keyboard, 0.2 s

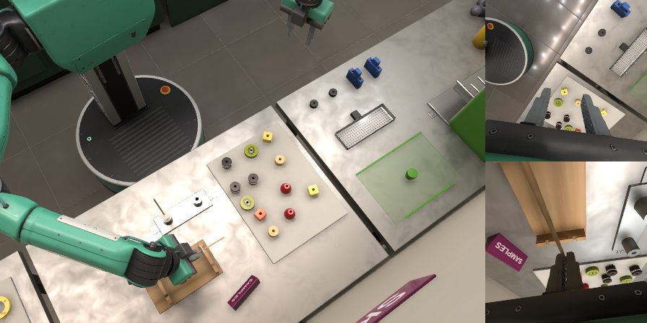R -107 1055 178, 38 89 25, -57 2 82, 3. L 159 813 687, 0 100 0, 85 1 -53, 45. Base. Camera 1936, 2 92 39, 100 -2 0

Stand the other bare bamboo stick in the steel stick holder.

R> d6 r12 w32 k5 q1 j6 x3 L> e23
